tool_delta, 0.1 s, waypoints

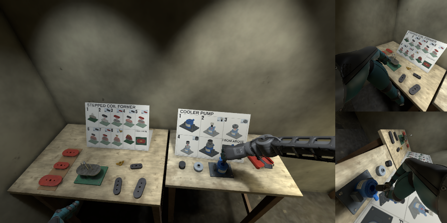R 307 668 458, -6 87 48, -99 0 -14, 8, tips 15 29 124, 16 59 126, 7 44 66, -10 42 58. L -214 468 127, 29 78 55, 86 4 -51, 96, tips 15 12 123, 21 -106 124, 4 -106 125, -13 -107 122. Base. Camera 798, 0 62 79, 100 0 0

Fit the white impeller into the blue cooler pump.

R500500501501500501492t501505499i501495499m500500499r500500500 L500500500 B500500500
